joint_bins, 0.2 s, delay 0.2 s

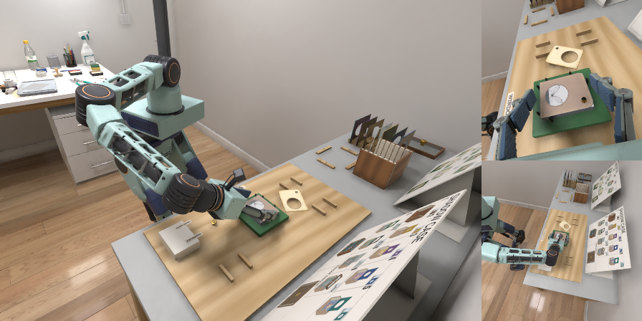R joints 78 89 73 74 -24 68 84, 553 -187 858, 30 78 -54, 94 -35 1, 102. Torso joints 335. Base. Camera 781 -732 1379, -40 74 -54, 86 50 5

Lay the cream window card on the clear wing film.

128 128 128 128 128 128 128 188 128 128 128 128
